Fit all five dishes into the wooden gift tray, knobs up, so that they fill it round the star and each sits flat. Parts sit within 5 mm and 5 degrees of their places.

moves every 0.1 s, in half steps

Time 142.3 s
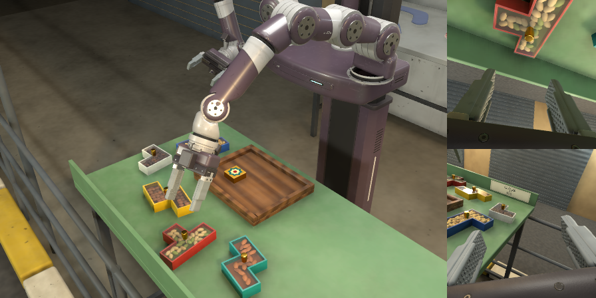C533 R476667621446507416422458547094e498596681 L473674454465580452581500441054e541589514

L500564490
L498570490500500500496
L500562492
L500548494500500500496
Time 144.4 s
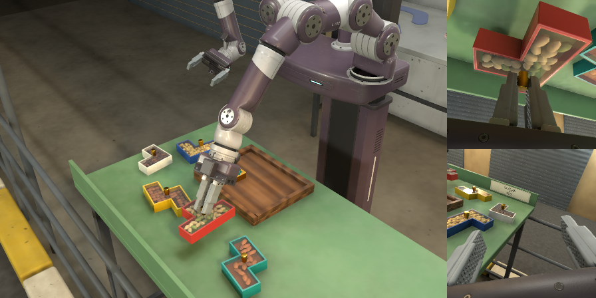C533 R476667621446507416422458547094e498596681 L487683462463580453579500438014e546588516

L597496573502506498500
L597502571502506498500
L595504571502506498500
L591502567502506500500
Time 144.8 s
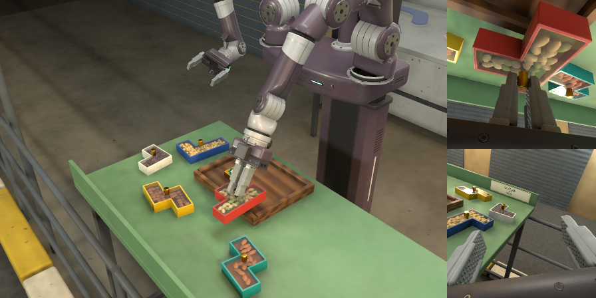C533 R476667621446507416422458547094e497596681 L506683477461581455576500435014e563584528

L579502557500506500500
L569502549500504498500
L561502543500504498500
L567502549
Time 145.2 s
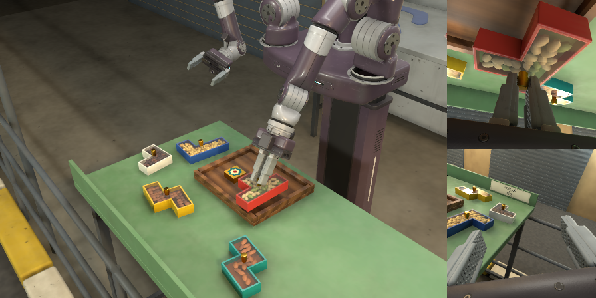C533 R476667621446507416422458547094e497596681 L521683488460580456573499432014e577583538

L575504555500504500500
L565508549502504500500
L548514537502504500500
L528510520
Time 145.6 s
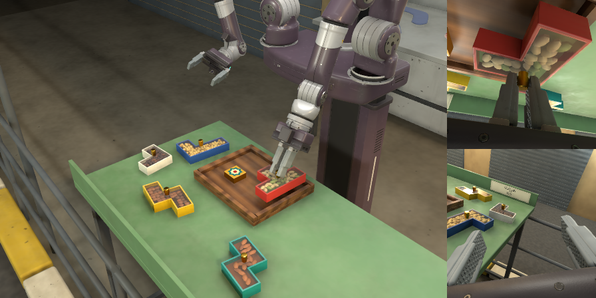C533 R477667621446507416422458547094e497596681 L533685498459581458571500430014e582577541

hold
hold
hold
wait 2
L502500498
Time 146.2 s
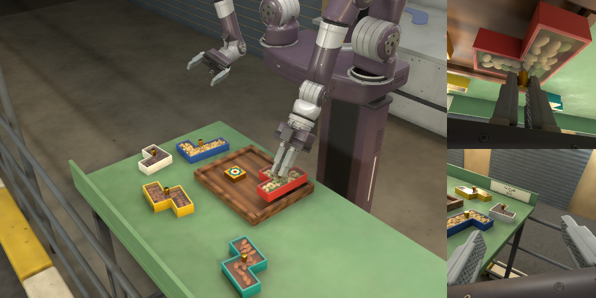C533 R476667621446507416422458547094e497596681 L533686498459581458571500430014e581577541

hold
hold
hold
L500502500e492498496
L500506500500498500500e486500492
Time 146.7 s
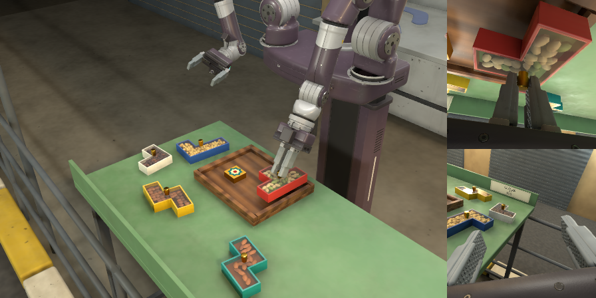C533 R476667621446507416422458547094e497596681 L533686498459581458571500430014e581577540

L500512500e484504492
L502516500e486508490
Re500500498 L502516500e484510488
L502514498e488508490
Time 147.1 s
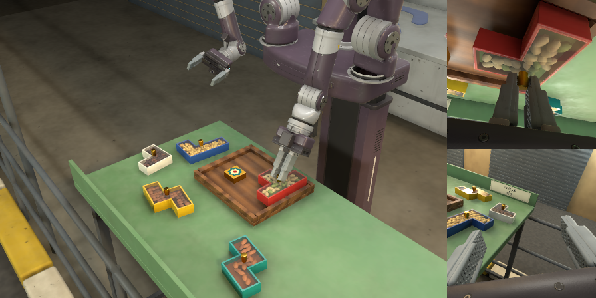C533 R476667621446507416422458547094e497596681 L533689498459581457572500431014e577578538

L502510498
L502508500
hold
L502502500
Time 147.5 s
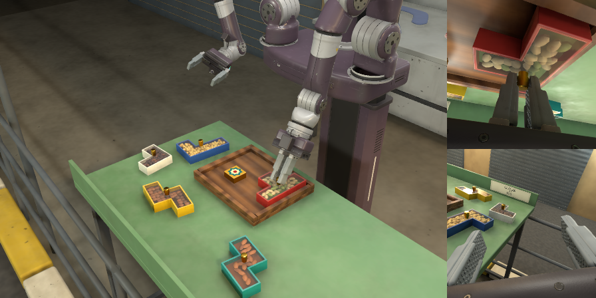C533 R476667621446507416422458547094e497596681 L533691498459581457572500431014e576580537

hold
hold
L502498498
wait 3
L502500500500500500518
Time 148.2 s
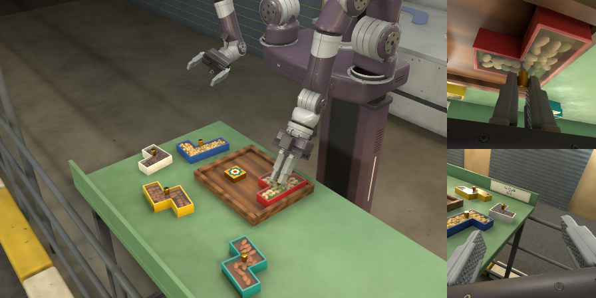C533 R476667621446507416422458547094e497596681 L533691498459581457572500431014e576580537

hold
hold
hold
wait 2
L498482492
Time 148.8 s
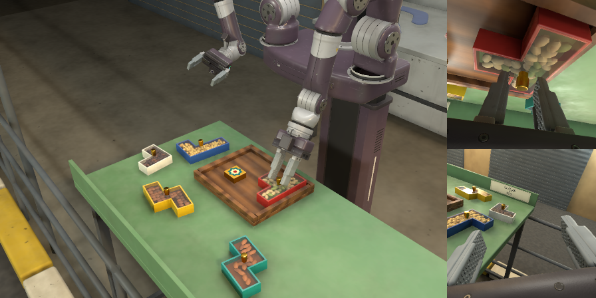C533 R476667621446507416422458547094e497596681 L533691498459581457572500431032e576580537

L494466480
L485464454500504500500
L475472430500510500503
L469482414502512500500
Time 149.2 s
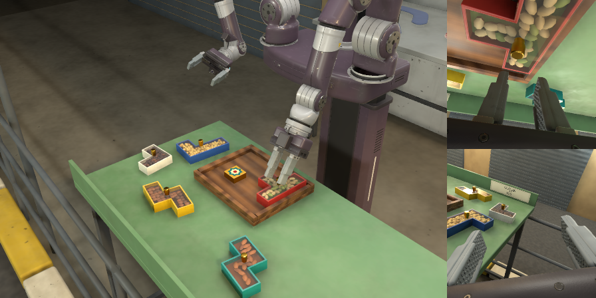C533 R476667621446507416422458547094e497596681 L529685489458581459569500428035e578577534

L467490408502512500503
L467494404500514502500
L467498404498514502503
L467498406500514502500
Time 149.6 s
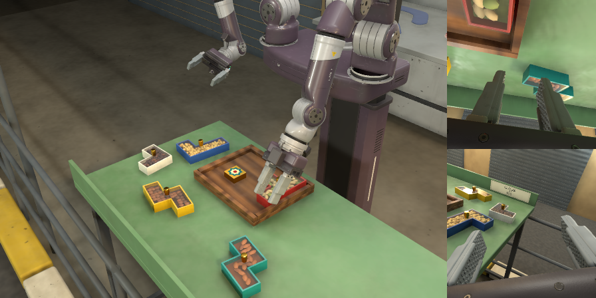C533 R476667621446507416422458547094e497596681 L522684469454581464562500421041e572578518

L467498406500514500500
L467498406500514500500
L467500408500514502500
L469502412500514502500
